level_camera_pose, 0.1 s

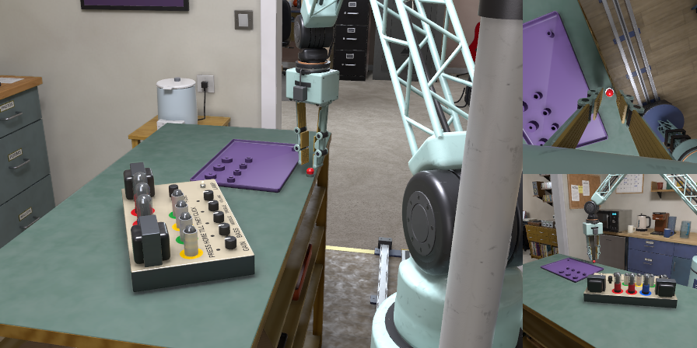R 132 539 1497, 1 100 0, 73 -1 -68, 37. Base. Camera 595, 0 37 93, 100 1 0
R533635624501600500573499432037 B500500500

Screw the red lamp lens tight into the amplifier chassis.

hold
